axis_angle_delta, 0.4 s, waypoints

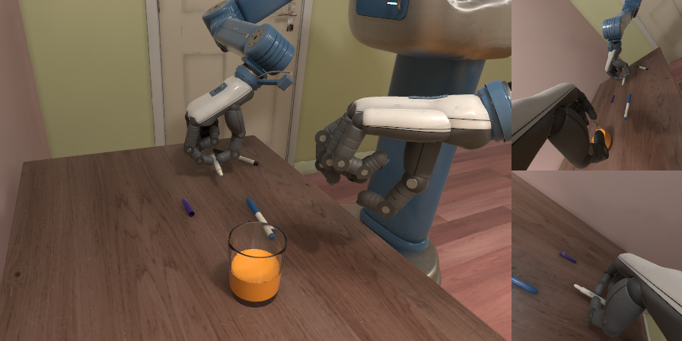R 684 84 34, -1 1 -100, 98 -20 -1, 0, tips 25 51 154, 26 77 157, 10 63 91, -14 58 81, -31 59 73. L 650 454 145, 31 -22 -92, -45 82 -35, 15, tips 24 -41 155, 24 -93 156, 9 -62 105, -14 -57 94, -30 -56 84. Camera 983 772 394, -46 -77 -44, -87 49 6

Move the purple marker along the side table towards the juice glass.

right position: -1.4 5.6 1.1; rotation: 0.05 0.01 1.00 17.8; thumb: 0.1 0.5 -0.2; index: 0.1 -0.5 -0.2; middle: 0.0 0.1 -0.2; ring: 0.0 0.2 -0.1; little: 0.0 0.1 -0.1
left position: 0.1 0.1 1.2; rotation: 0.51 0.58 -0.63 5.9; gripper: 1.5; thumb: 0.0 0.0 0.0; index: 0.0 0.0 0.0; middle: 0.0 -0.1 0.0; little: 0.0 0.0 0.0
